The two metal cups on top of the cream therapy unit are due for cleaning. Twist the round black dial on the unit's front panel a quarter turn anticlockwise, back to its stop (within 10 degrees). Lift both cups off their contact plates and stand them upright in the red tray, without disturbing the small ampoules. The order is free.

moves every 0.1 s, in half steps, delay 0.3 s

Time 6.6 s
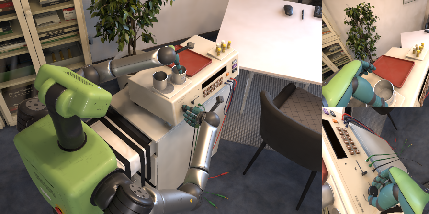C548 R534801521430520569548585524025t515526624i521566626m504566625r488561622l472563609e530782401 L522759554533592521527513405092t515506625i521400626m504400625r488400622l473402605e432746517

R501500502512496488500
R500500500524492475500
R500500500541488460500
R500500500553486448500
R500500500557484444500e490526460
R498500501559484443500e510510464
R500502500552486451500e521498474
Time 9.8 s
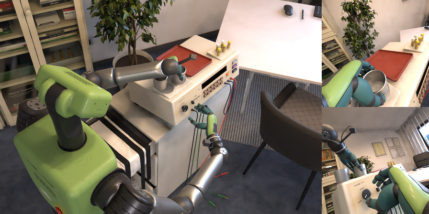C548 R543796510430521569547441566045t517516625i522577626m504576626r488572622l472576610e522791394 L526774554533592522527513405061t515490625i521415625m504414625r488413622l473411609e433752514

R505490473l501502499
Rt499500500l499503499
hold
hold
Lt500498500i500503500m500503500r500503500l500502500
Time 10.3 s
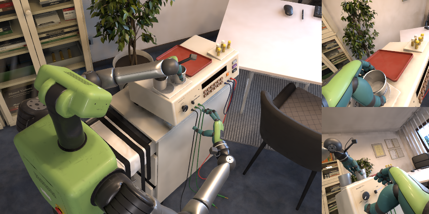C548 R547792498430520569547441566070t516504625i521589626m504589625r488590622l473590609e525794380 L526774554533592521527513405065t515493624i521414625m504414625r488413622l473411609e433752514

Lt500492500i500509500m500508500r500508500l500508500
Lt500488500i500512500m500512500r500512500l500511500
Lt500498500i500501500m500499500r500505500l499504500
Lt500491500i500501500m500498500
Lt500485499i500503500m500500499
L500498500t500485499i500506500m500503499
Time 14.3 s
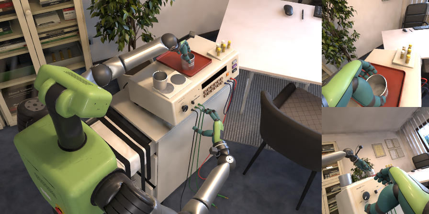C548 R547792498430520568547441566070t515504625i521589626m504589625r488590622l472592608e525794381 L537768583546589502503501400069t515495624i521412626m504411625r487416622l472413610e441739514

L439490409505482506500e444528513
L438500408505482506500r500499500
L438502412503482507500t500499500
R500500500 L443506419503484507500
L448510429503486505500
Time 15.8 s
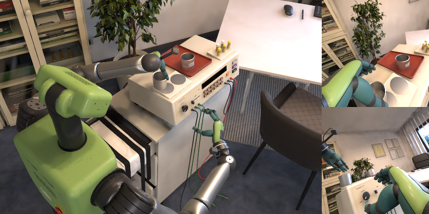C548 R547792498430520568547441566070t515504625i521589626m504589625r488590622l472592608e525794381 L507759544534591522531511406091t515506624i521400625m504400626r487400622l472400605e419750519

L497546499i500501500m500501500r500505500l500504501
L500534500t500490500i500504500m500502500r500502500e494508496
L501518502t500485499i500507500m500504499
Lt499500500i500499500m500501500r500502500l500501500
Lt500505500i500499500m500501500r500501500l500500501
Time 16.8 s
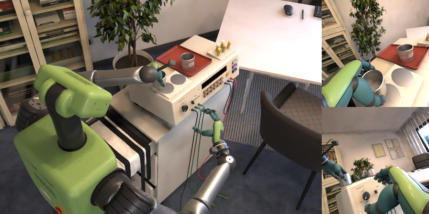C548 R547792498430520568547441566070t515504625i521589626m504589625r488590622l472592608e525794381 L504775544534591522531511406065t515492624i521413626m504413625r488414622l473411609e413756518

Lt500495500i500499500m501500500r500499500l500498500
Lt500487499i500500499m500500499
L499498498t501481498i500502500m500503499r500499500
L500480500t501485498i500505500m500505499r500502500
L500458500t501486498i500508500m500508499l500501500
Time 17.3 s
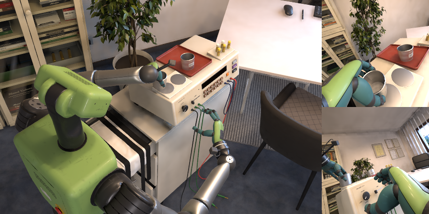C548 R547792498430520568547441566070t515504625i521589626m504589625r488590622l472592608e525794381 L504774544534591522531511406059t515491625i521418626m504416626r487422622l473421609e413756518

L500446500
L500448500t500486498r500503499
L500466500t500485498l500501500
hold
hold
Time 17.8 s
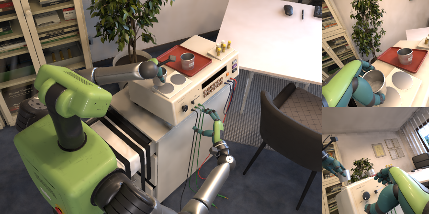C548 R547792498430520568547441566070t515504625i521589626m504589625r488590622l472592608e525794381 L504766544534591522531511406057t516488624i521417625m504416625r487421622l473419609e416753519

hold
L507502523500502500500
L513504551497506499500e492488506
L518506575496510497500e490484507
L523508591496514495500e495486507
L528510600495516494500e504488505
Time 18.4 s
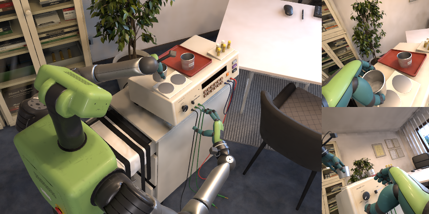C548 R547792498430520568547441566070t515504625i521589626m504589625r488590622l472592608e525794381 L505763547535591521530511405057t515488624i521417625m504416625r487421621l473420609e416751519

L529508606495516494500e512484503
L529508608495516494500e525482501
L528510604495516494500e535478499
L528514604496514495500e547474497
L529520602496514495500e563468492
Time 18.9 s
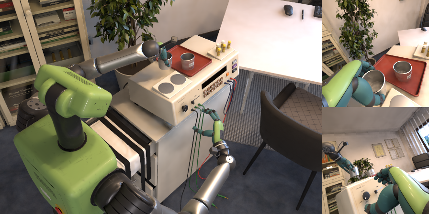C548 R547792498430520568547441566070t515504625i521589626m504589625r488590622l472592608e525794381 L512766570540591512519505402057t515488624i521417625m504416625r487421621l472420609e417748521

L526536578497514495500
L522550556497510495500t499484498i499506499m501506499r501502500
L516554528
L512550507502502499500
L506542499
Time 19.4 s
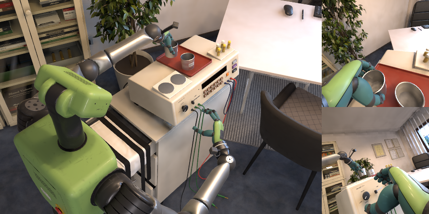C548 R547792498430520568547441566070t515504625i521589626m504589625r488590622l472592608e525794381 L520773597545589500504498400057t515488624i521417625m504416625r487421621l472420609e434740518

L503526501
L502512499
hold
hold
Lt500488499i500505500m500505499r500502500
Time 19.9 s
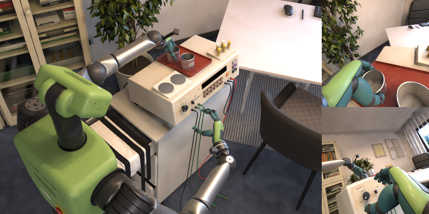C548 R547792498430520568547441566070t515504625i521589626m504589625r488590622l472592608e525794381 L522783599546589500502499400057t515488624i521418625m504416625r488421621l473420609e438742516

L500502500t500496500i500502500m500502500r500501500
Lt500501500i500499500m500499500r500499500l500499500
L500498500t500501500r500498500l500498500
L498484501t500501500i500498500m500498500r500497500l500497500
L496464502t500502500i500497500m500497500r500497500l500497500
L493442503t500507500i500494500m500494500r500493500l500493500
L488426503t500512500i500490500m500489500r500487500l500487498
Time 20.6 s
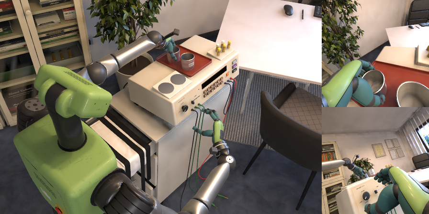C548 R547792498430520568547441566070t515504625i521589626m504589625r488590622l472592608e525794381 L522783599546589500502498400060t515490624i521416625m504414625r487419622l472419609e438742516

L477420493t500515500i500487500m500486500r500486500l500486495
L468424480t500510500m500492500r500488500l500490496e445490524
L461436470m500498500
L463450464
L468464466
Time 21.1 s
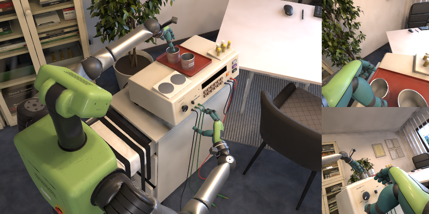C548 R547792498430520568547441566070t515504625i521589626m504589625r488590622l472592608e525794381 L517763598546589500502499400091t515506625i521401625m504399625r487402622l473404607e429737520

L474476475
L486488485
L495496494
hold
hold
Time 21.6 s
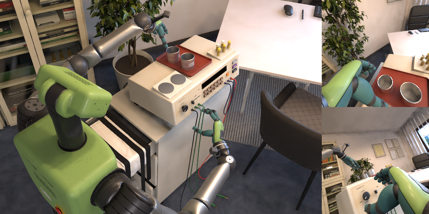C548 R547792498430520568547441566070t515504625i521589626m504589625r488590622l472592608e525794381 L510754591546589500502499400092t515507624i521400625m504400626r487400622l472400605e419738523

hold
hold
hold
hold
hold
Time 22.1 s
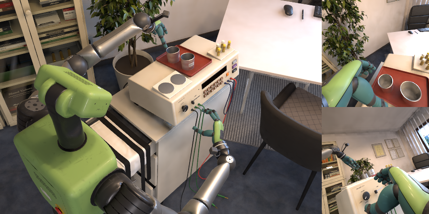C548 R547792498430520568547441566070t515504625i521589626m504589625r488590622l472592608e525794381 L509754590546589500502498400092t515507624i521400625m504400626r487400622l472400605e418738523

hold
hold
hold
hold
hold
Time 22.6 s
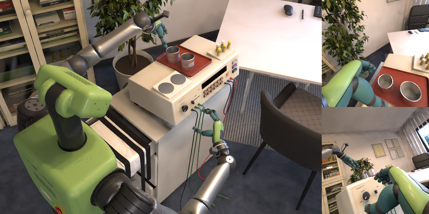C548 R547792498430520568547441566070t515504625i521589626m504589625r488590622l472592608e525794381 L509754590546589500502498400092t515507624i521400625m504400626r487400622l472400605e418738523

done
